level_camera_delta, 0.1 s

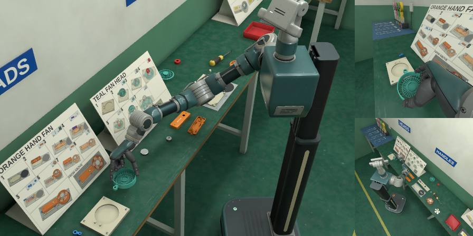R -207 1247 1089, 16 82 -56, -96 1 -27, 58, tips 15 -2 124, 15 95 127, 6 45 63, -10 42 56, -22 42 51. Base. Camera 1337, 0 66 75, 100 0 0

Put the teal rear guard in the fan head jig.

R499501496500500500485t501531500i501471501m500500500r500500501l500500500 B523544501
